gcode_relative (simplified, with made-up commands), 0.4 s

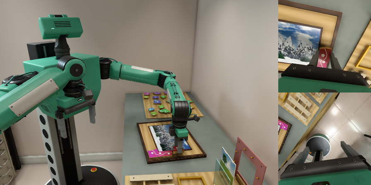R 448 -226 292, 0 -1 -100, 0 -100 1, 110. L 642 173 53, 0 0 -100, 71 -70 0, 38. Base. Camera 981 -581 638, -57 75 -35, 80 60 -1

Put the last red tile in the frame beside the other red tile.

T2 G91 G1 X-0.5 Y-0.7 Z-9.4 A0.0 B0.0 C0.0 S28.2
